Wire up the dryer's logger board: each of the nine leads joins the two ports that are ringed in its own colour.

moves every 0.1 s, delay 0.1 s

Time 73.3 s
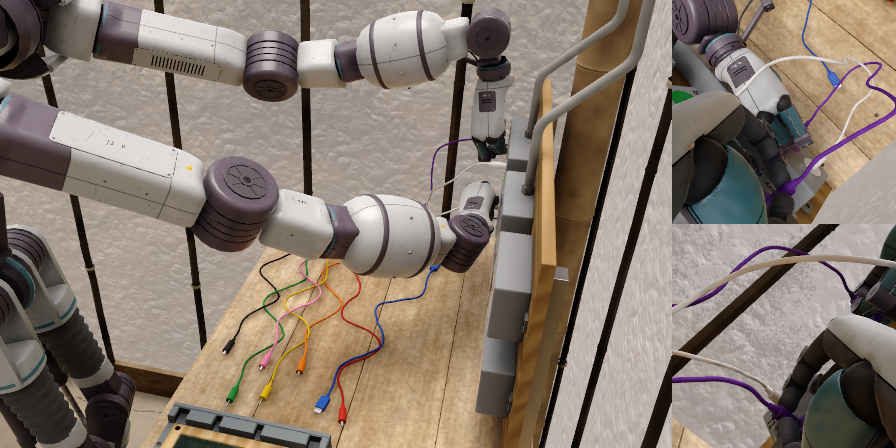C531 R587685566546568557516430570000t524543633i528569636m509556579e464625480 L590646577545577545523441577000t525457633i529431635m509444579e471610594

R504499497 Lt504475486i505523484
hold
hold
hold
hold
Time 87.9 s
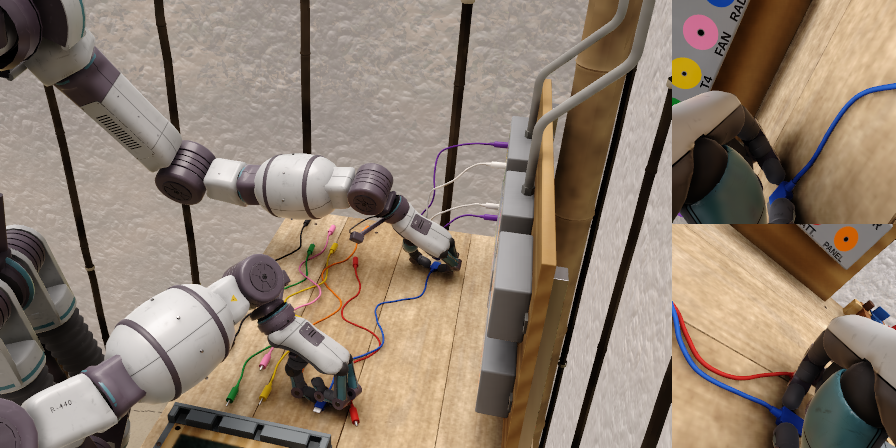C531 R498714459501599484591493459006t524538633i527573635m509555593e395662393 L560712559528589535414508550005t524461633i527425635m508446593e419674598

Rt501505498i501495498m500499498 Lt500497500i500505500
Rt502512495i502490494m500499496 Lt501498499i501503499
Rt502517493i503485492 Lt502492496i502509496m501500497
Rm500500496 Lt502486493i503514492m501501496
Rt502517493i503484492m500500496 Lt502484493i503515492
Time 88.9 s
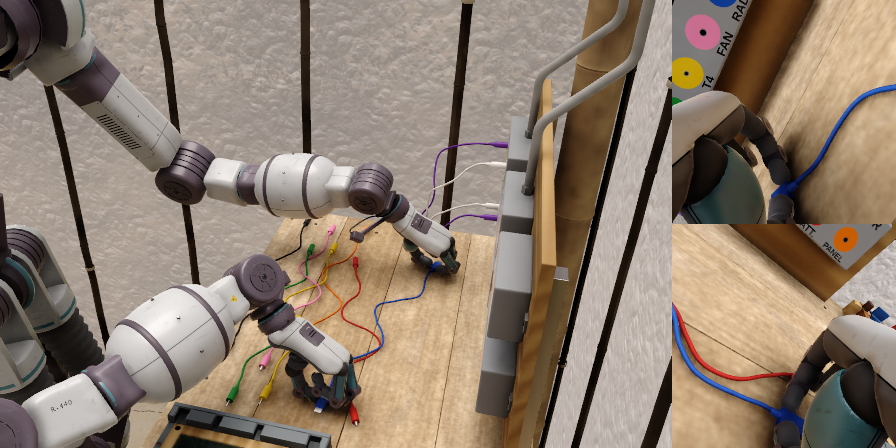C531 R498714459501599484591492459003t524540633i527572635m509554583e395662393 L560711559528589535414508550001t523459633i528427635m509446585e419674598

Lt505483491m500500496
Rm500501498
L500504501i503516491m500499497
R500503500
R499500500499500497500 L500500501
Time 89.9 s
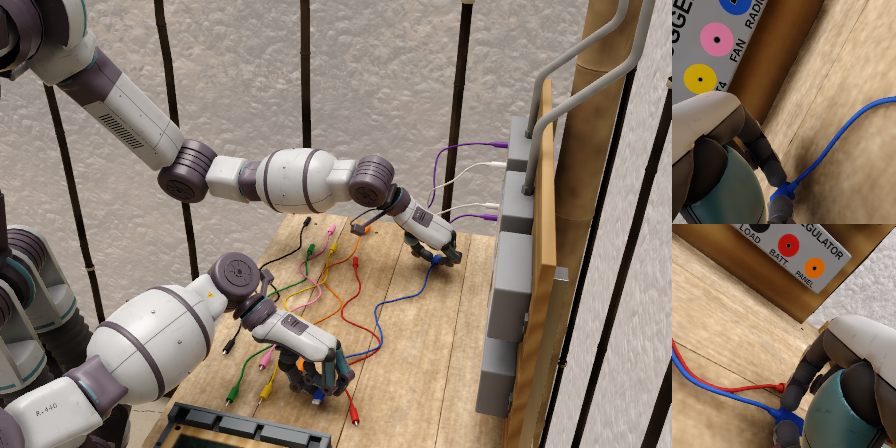C531 R496707459524595478586469460003t524540633i529572636m509556578e389663390 L560705559528589535414508550003t524459633i527427635m509444578e420673600

R488487503499500497500 L500487500
R494494502 Lm500500501
hold
R499502500
hold
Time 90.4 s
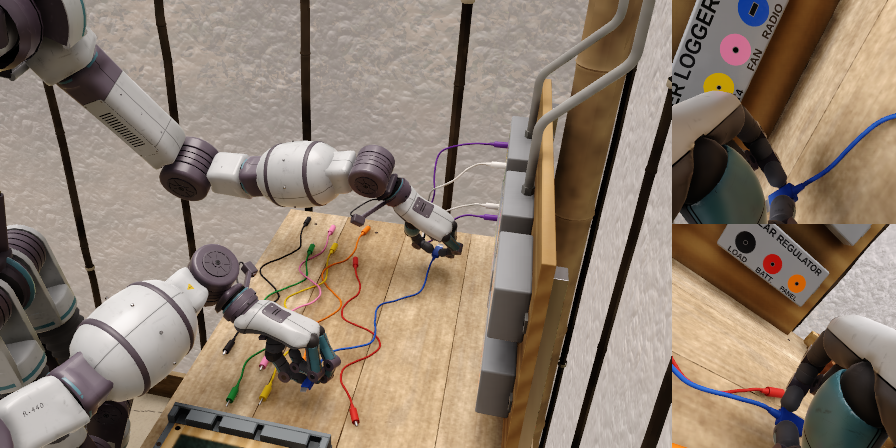C531 R493703460526594477585466460004t524540633i527572635m509556578e387662389 L560701559528589535414507550003t525459633i527427635m509444578e421672600

hold
hold
R499502500 L499503500
R499502500 L498503500
R499502500
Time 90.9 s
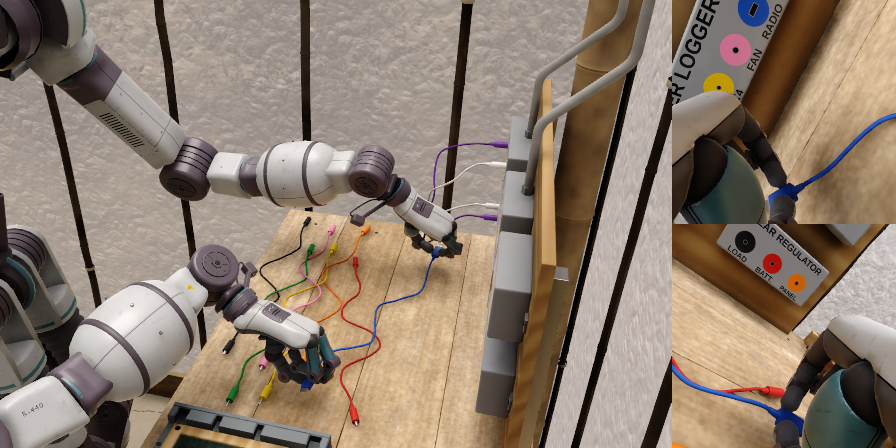C531 R492704460526594477585466460004t524540633i527572635m509556578e387662389 L560702559528589535414507550003t525459633i527427635m509444578e420672600

hold
hold
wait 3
R499491500 L494497504
R500480500 L485492508
R502462500e512492496 L470489517
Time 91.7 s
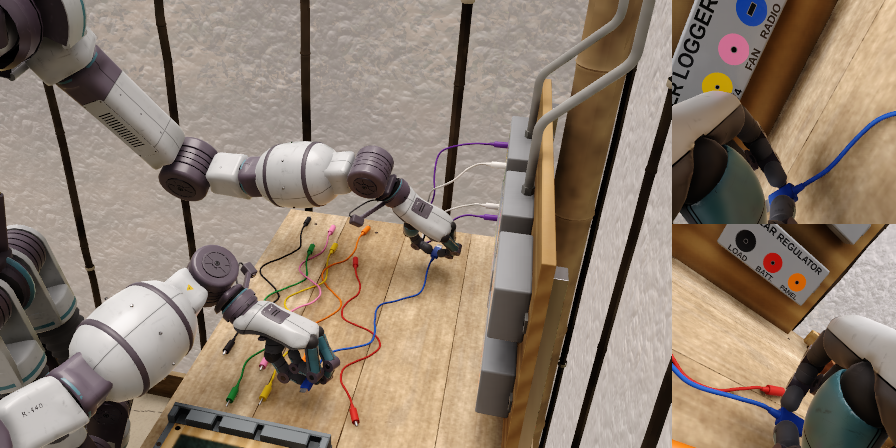C531 R492702460526594477585466460004t524540633i527572635m509556578e388662389 L558701560528589535414507550003t525459633i527427636m509444578e418673602

R506452501500499502500e519489496 L457489523499500500500
R517447502501497504500e528487499 L448491527498498501500t501490495i502509495
R530452504501495506500e535487504 L449491525496495502500t500489494i502511494
R545468506501493508500e540487509 L459495518492491504500t501487493i503512493
R556483507502491510500e543488513 L472497511489487506500t501484493i503515492
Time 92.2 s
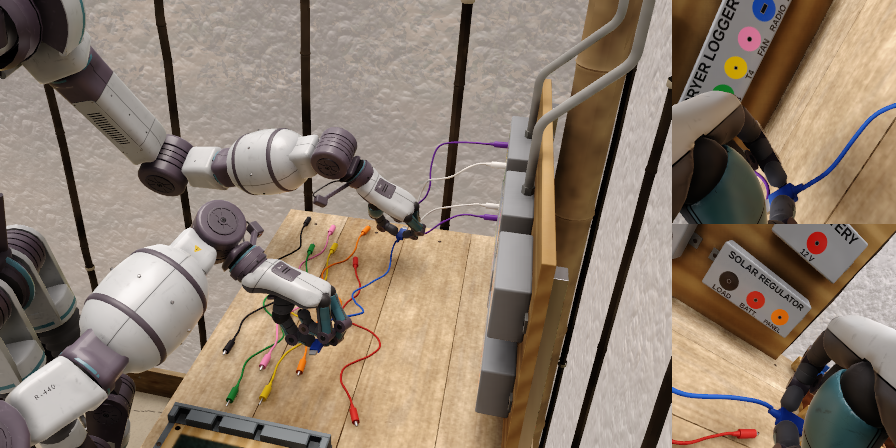C531 R500679461522595480589472464004t524540633i527572635m509556578e402656389 L536696571526591533412509546003t524459633i527427635m509444578e400678614

R561492507503490511500e543488516 L484500504488484506500t502482492i503517491
R561496508503490511500e542488518 L492503500488483505500t502482491i503518490
R558502511502490509500e539489521 L499504499489482504500
R551512513502491508500e532493523 L503505501490482503500t502485492i503514492
R535532517502494505500e518504523 L505510505492481502500t501489494i502510494m500500499
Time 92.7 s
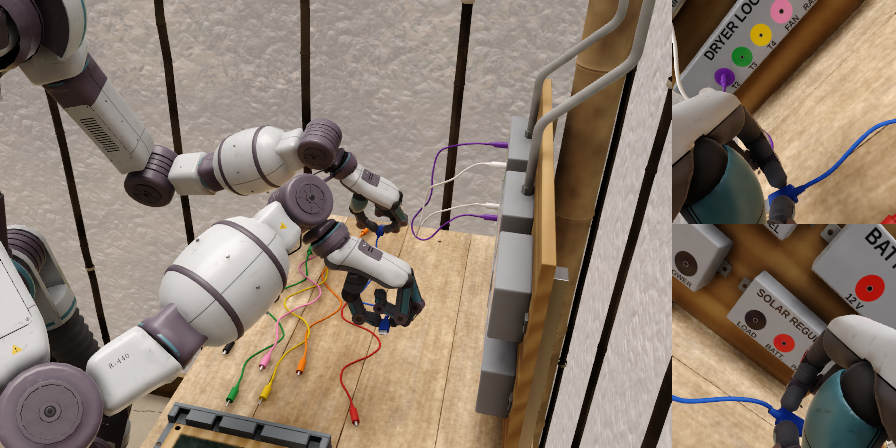C531 R529677466507599485597490479004t524540633i527572635m509556578e422650399 L530696572511598518402508518003t524459634i527428636m509444578e397682604

R522546519e506512523 L508514510493482501500t501491496i502508496
R510555520500499500500e498518521 L508521522495487501500t501489495i502510495
R506553518e496518520 L508526532498493500500t501487494i502512494m500500501
R504549516e495516517 L505528531500497500500t501486493i502513493
R503544514 L503525519
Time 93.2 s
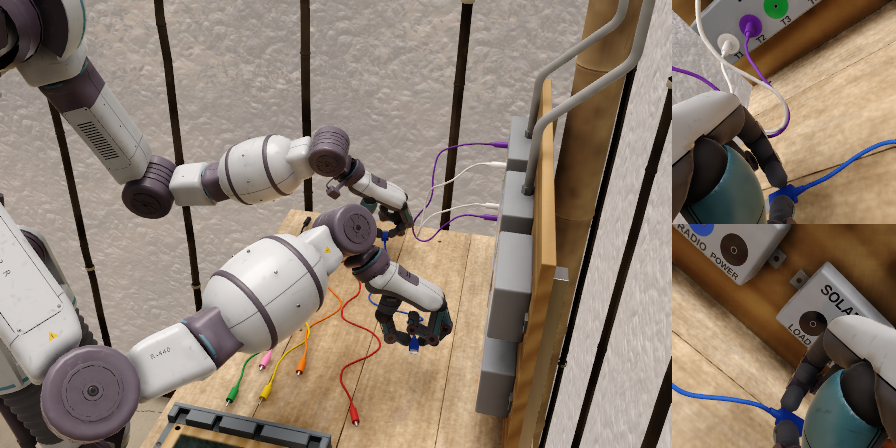C531 R538699474503599486598495483004t524540633i527572635m509556578e424657410 L533706582506599510400506495003t524459634i527428636m509444578e396684601

R502535508 L501517507t502485492i503515492
R499530505 L499512501t501489494i502511494m500500499
R499520502 Lt502490496i502511495
R500513501 L499506499t502488495i502513494
Lt503486494i503514492m500500501
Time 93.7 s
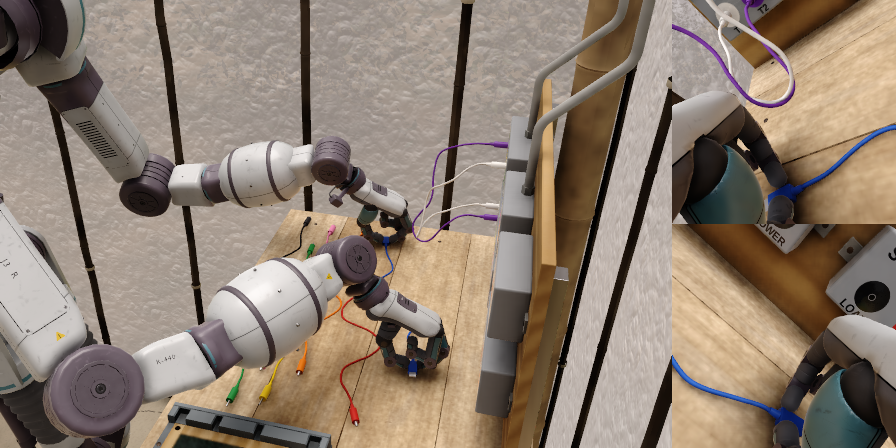C531 R538713478504599486598494482004t524540633i527572635m509556578e422661415 L534711585506599511400507495002t523459633i527427637m509444578e395684602

Lt503484493i503516491
Lt503483492i504518490
R500501500 Lt503481491i504519488
hold
Rt503515493i503486492 Lt503484493i503517491
